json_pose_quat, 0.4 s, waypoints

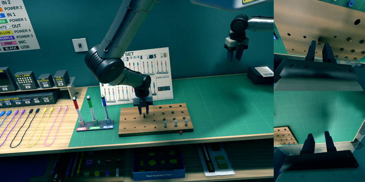R 210 -260 249, 0 0 -100, -39 -92 0, 32. L 298 235 73, 0 0 -100, -47 -88 0, 24. Base. Camera -465 608 770, 75 -34 -56, -47 -88 -9
{"right": {"position": [0.210, -0.260, 0.249], "rotation": [0.000, 0.980, -0.199, 0.000], "gripper": 0.032}, "left": {"position": [0.298, 0.235, 0.073], "rotation": [0.002, -0.971, 0.240, 0.000], "gripper": 0.024}, "base": [0.000, 0.000, 0.000]}

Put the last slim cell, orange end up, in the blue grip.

{"left": {"position": [0.298, 0.236, 0.053]}}
